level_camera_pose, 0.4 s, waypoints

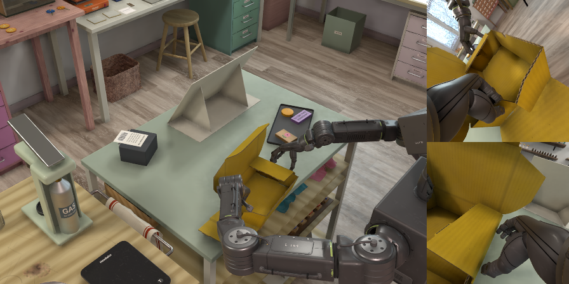R 264 1158 1309, -26 92 -30, -81 -4 59, 62, tips 12 3 105, 18 78 105, 3 76 105, -10 76 102, -24 78 91. L 97 1181 1131, -19 98 10, -56 -3 -83, 0, tips 9 -32 103, 18 -41 105, 3 -42 106, -10 -41 102, -23 -42 91. Base. Camera 2027, 1 62 78, 100 -1 0
R566790577474592470419496559062t500500500i500500500m500500500r500500500l500500500 L524795533481598510444497417000t500500500i500500500m500500500r500500500l500500500 B500500500

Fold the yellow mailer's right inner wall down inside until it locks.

R562789579474593473421496561061i501498501 L525797533481598509443496418000t502470484i497524486m501503498r500502499
